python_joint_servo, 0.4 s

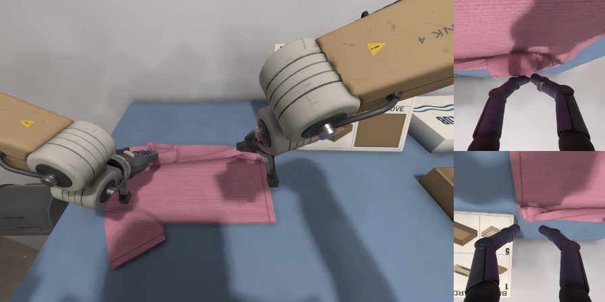R joints 127 0 -113 111 -70 -13 109, 469 -78 897, 61 1 -79, -1 100 0, 32, tips 0 -24 146, 0 24 147. L joints 112 23 -125 129 -75 -58 109, 496 226 852, 83 1 -55, -1 100 0, 0, tips 0 9 145, 0 -6 145. Torso joints 372. Base. Head 0 45. Camera 118 1 1243, 70 0 -71, 0 -100 0
right.servo_j([2.219, 0.003, -1.972, 1.935, -1.215, -0.222, 1.896])
right.gripper.move(0.032)
right.move_thumb(0.000, -0.024, 0.146)
right.move_index(0.000, 0.024, 0.147)
left.servo_j([1.958, 0.406, -2.175, 2.249, -1.306, -1.011, 1.910])
left.gripper.move(0.000)
left.move_thumb(0.000, 0.009, 0.145)
left.move_index(0.000, -0.006, 0.145)
torso.move(0.372)
base.move(0.000, 0.000, 0.000)
head.move(0.002, 0.786)

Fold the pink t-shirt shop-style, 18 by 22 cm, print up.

right.servo_j([2.217, 0.003, -1.972, 1.916, -1.211, -0.213, 1.878])
right.gripper.move(0.034)
right.move_thumb(0.000, -0.026, 0.146)
right.move_index(0.000, 0.026, 0.147)
left.servo_j([1.958, 0.407, -2.174, 2.250, -1.306, -1.010, 1.909])
left.move_thumb(0.000, 0.000, 0.141)
left.move_index(0.000, 0.006, 0.139)
